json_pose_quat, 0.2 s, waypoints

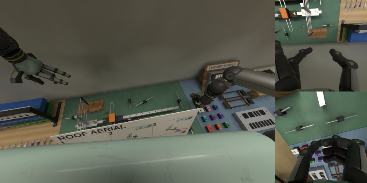R 390 -437 183, 0 1 -100, 100 -7 0, 0, tips 0 0 145, 23 11 108, 0 11 108, -23 11 108. L 462 423 433, 0 0 -100, 1 100 0, 48, tips 0 33 145, 23 -103 129, 0 -32 146, -23 -102 129. Base. Camera 123 -5 846, 52 -4 -85, -7 -100 0
{"right": {"position": [0.390, -0.437, 0.183], "rotation": [0.004, -0.731, -0.682, -0.002], "gripper": 0.000, "thumb": [0.000, 0.000, 0.145], "index": [0.023, 0.011, 0.108], "middle": [0.000, 0.011, 0.108], "ring": [-0.023, 0.011, 0.108]}, "left": {"position": [0.462, 0.423, 0.433], "rotation": [0.001, -0.007, -1.000, 0.000], "gripper": 0.048, "thumb": [0.000, 0.033, 0.145], "index": [0.023, -0.103, 0.129], "middle": [0.000, -0.032, 0.146], "ring": [-0.023, -0.102, 0.129]}, "base": [0.000, 0.000, 0.000]}

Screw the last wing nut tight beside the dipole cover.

{"right": {"index": [0.023, 0.011, 0.109], "middle": [0.000, 0.011, 0.109]}, "left": {"position": [0.461, 0.423, 0.434], "rotation": [0.000, -0.006, -1.000, 0.001], "thumb": [0.000, 0.034, 0.144], "middle": [0.000, -0.033, 0.146], "ring": [-0.023, -0.102, 0.130]}, "base": [0.000, -0.005, -0.092]}
